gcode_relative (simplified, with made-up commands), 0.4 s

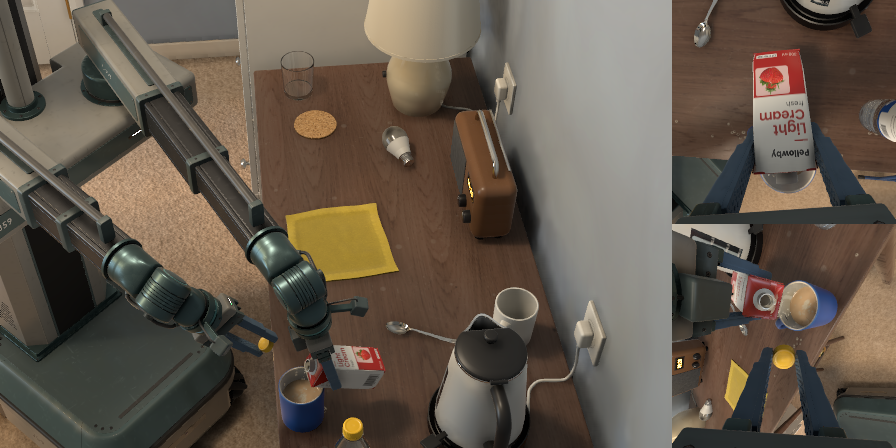R 684 -91 935, 32 53 -79, -33 -72 -62, 26. L 785 -34 889, 11 17 -98, 81 -59 -1, 54. Camera 1425 -798 2302, -44 53 -73, 77 63 0

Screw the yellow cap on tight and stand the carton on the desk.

T1 G91 G1 X-0.4 Y2.6 Z2.0 A1.1 B-0.2 C0.0 S0.0
T2 G91 G1 X7.7 Y11.2 Z-4.6 A-8.0 B5.8 C-0.4 S51.6
